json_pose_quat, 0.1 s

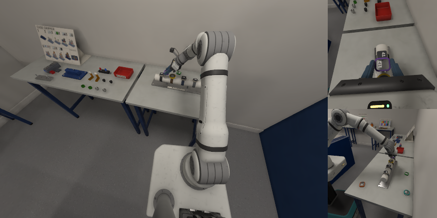R 709 201 137, 11 65 -75, 98 -17 0, 44. Camera -5 157 679, 55 5 -83, 9 -100 0
{"arm": {"position": [0.709, 0.201, 0.137], "rotation": [0.226, -0.718, -0.601, -0.268], "gripper": 0.044}}

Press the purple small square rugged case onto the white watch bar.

{"arm": {"position": [0.714, 0.226, 0.136], "rotation": [0.230, -0.717, -0.600, -0.271], "gripper": 0.030}}
